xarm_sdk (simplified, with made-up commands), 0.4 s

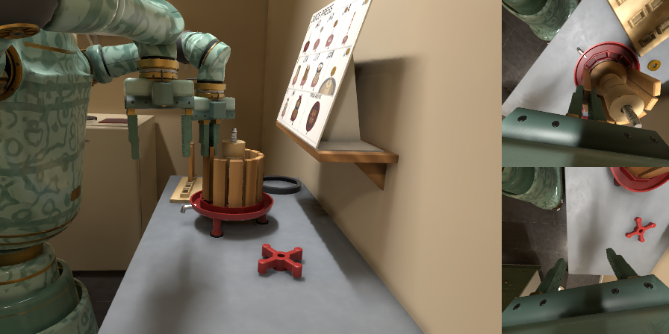R 394 -227 230, 4 -12 -99, 95 30 0, 76. L 473 -40 194, 0 0 -100, 85 53 -1, 11. Base. Camera 486 -851 362, 10 96 -24, 99 -10 4
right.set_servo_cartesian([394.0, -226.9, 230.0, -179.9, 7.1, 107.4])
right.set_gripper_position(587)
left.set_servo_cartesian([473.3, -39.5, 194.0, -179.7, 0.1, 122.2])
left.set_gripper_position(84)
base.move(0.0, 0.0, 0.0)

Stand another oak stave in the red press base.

right.set_servo_cartesian([394.0, -226.8, 230.1, -179.9, 7.1, 107.4])
left.set_servo_cartesian([475.7, -40.5, 185.9, -179.7, 0.2, 122.2])
left.set_gripper_position(0)
base.move(0.1, 0.1, 0.0)
